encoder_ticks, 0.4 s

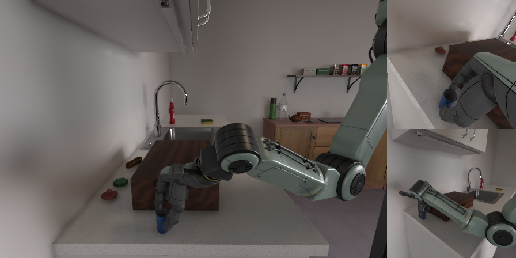R joints -27 28 90 -42 -94 80, 712 165 43, 31 5 -95, 50 -86 12, 23, tips 20 27 149, 20 84 150, 8 53 79, -14 50 70. Torso joints 656. Base. Camera 628 582 354, 3 -97 -23, -100 -3 0
1739,2362,3070,1566,977,2953,23,20,27,149,20,84,150,8,53,79,-14,50,70,656,0,0,2048

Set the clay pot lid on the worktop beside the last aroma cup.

1739,2363,3073,1565,974,2950,24,20,26,149,20,86,150,8,52,87,-14,48,79,656,0,0,2048
